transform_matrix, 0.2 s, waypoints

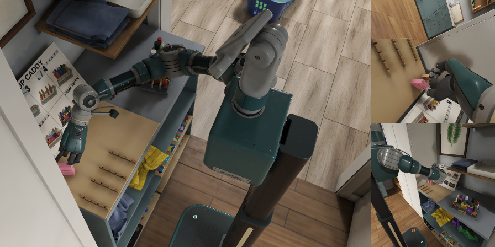R 559 106 136, 35 15 -92, -39 92 0, 32, tips 15 23 124, 24 70 125, 6 71 125, -10 40 66, -21 39 60. Base. Camera 42 571 1321, 15 -52 -84, -93 -36 6
matrix: -0.850 -0.389 0.355 0.559 -0.358 0.921 0.152 0.106 -0.386 0.002 -0.923 0.136; gripper: 0.032; thumb: 0.015 0.023 0.124; index: 0.024 0.070 0.125; middle: 0.006 0.071 0.125; ring: -0.010 0.040 0.066; little: -0.021 0.039 0.060
base: 0.000 0.000 0.000

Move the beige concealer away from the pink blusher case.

matrix: -0.837 -0.405 0.368 0.585 -0.371 0.914 0.162 0.130 -0.402 -0.001 -0.915 0.113; index: 0.024 0.071 0.125
